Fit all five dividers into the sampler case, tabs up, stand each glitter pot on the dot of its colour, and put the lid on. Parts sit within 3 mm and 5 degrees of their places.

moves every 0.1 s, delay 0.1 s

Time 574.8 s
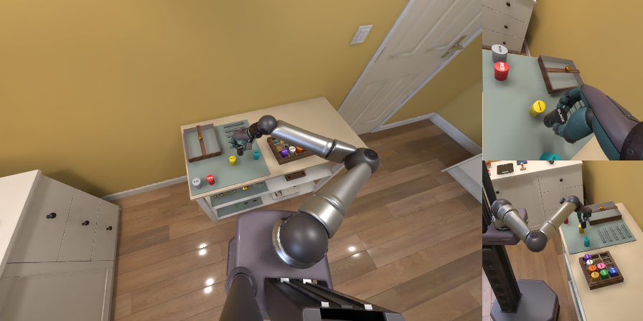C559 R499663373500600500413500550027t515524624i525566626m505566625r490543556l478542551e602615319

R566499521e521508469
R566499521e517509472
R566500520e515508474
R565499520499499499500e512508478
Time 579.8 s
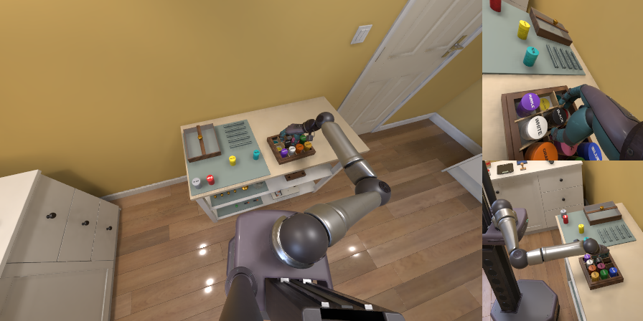C559 R566680395498600498413499549052t515513624i523581625m507580625r490541563l479539558e612630300

R460476479e504491496
R446485473r500499501e503496496
R439494469r500499501e502498497
R436498467e500497501
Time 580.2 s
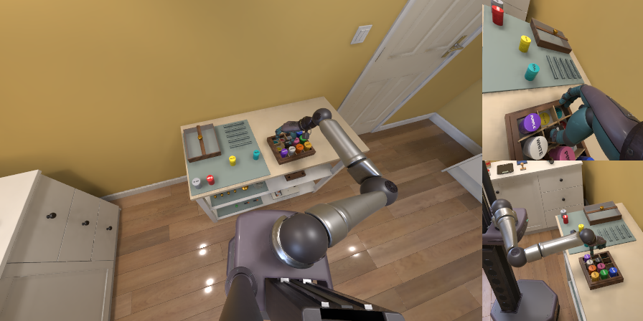C559 R555671390498600498413499549055t515511624i523582626m507582625r490541565l479539559e614626298

R435499467e498495506
R435499467500501500500e496495510
R435499467e494493515
R434499466e491493520
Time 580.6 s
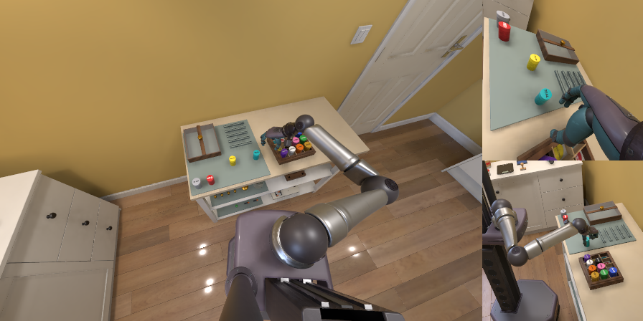C559 R534671379499600498413500549055t515511624i523582626m507582625r490540566l479539559e614625300

R435500466501500500500e487492525
R435500466e483494529
R435499467e479496533
R435499467e474497537
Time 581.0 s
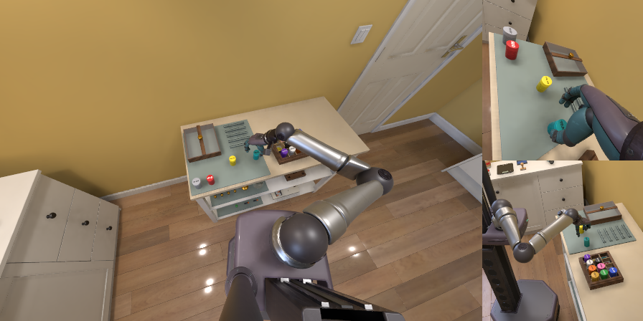C559 R512671369499600499413500549055t515511624i523582626m507582625r490540566l479539559e610622307

R435499467500501500500e468499541
R435499467e462500543
R435499467e455503544
R435499466e451504543
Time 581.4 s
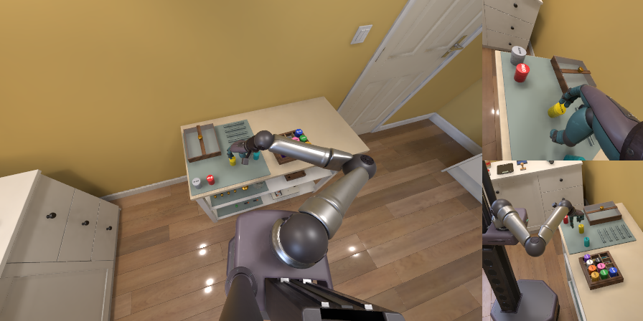C559 R490671358500600499413500550055t515511624i523582626m507582625r490540566l479539559e600621321

R435500466501501500500e444504543
R435499466e438504541
R435499467e433506537
R436499467e430505532
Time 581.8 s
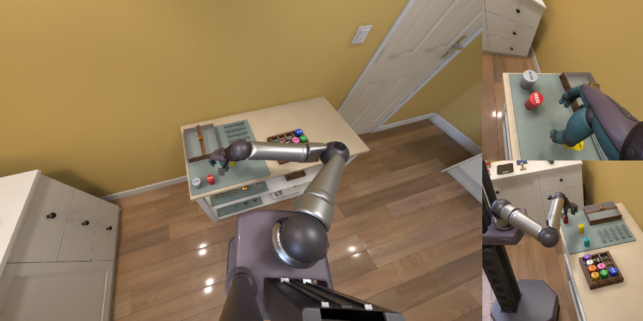C559 R468671347500600499414500550055t515511624i523582626m507582625r490540566l479539559e582622335

R440500468e430506525
R446503471e436504519
R459506478e450507511
R475511486
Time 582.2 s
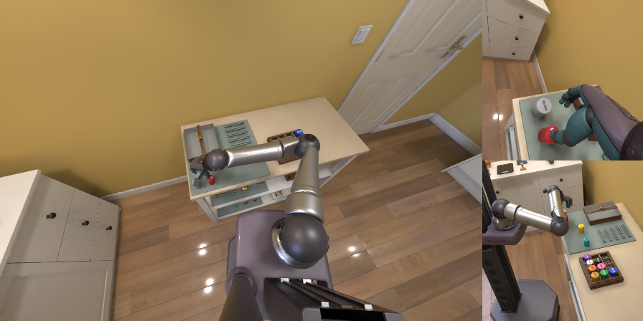C559 R448671337500600500414500551055t515511624i523582626m507582625r490540566l479539559e559624345

R489512493
R497510497
R500507498
R500504499
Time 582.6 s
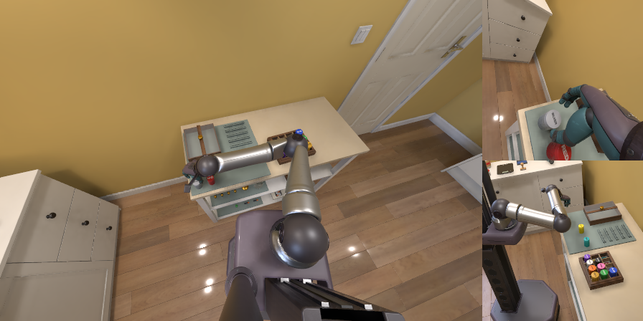C559 R441675334500600500414500551055t515511624i523582626m507582625r490540566l479539559e552626346

hold
hold
hold
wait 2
R502499499
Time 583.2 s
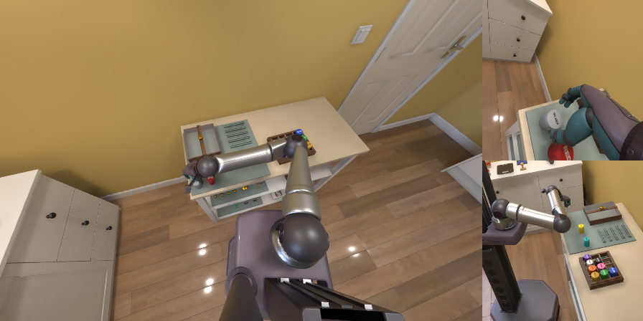C559 R441676334500600500414500551055t515511624i523582626m507582625r490540566l479539559e552627346

R503499499
hold
hold
hold
R502508497501501500500
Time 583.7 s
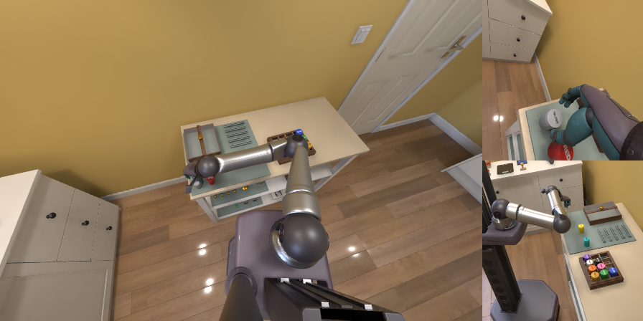C559 R441676334500600500414500551055t515511624i523582626m507582625r490540566l479539559e552627346

R503516496t500505500i500495500m500495500
R503521496
R502520498t500505500i500495500m500495500e502512497
R501514499t500504500i500495500m500495500e500510497
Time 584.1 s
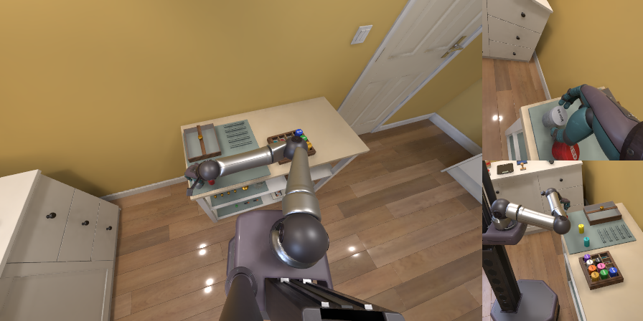C559 R442681333500600500414500551047t515515624i523578626m507577625r490540566l479539559e552629346

Rt500504500i500495500m500495500e500507498
Rt500504500i500495500m500495500
Rt500504500i500495500m500495500
Rt499500500i500499500m500499500
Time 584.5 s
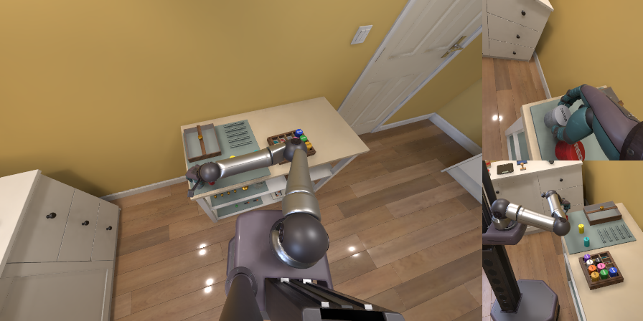C559 R442684333500600500414500551038t515519625i523572626m507572626r490540566l479539559e553631345

Rt501516497i499492498m499493497r500500499l500500499
Rt503532490i499485495m499486494r500500497l500500497
Rt505543483i498479493m499480492l501500497
R501493499t504541483r500500497
R501482499t504542483i497478493m500479492r500500497l501501498
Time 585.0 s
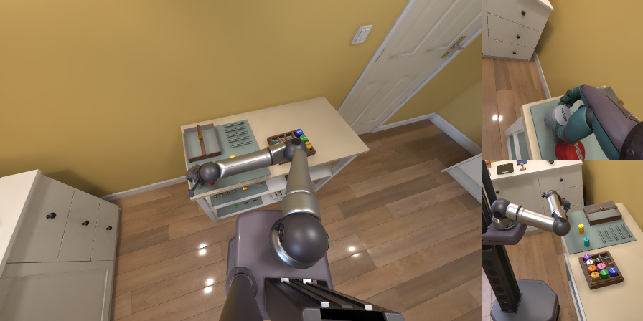C559 R442684333500600500414500551033t516522624i524570625m506570625r490540563l479539557e553632345

R502466500t504541483l500500498
R503452501r500500497l500500498e498474505
R513451507500500499500l500500498e511474503
R530461516r500501497l500501498e532481496
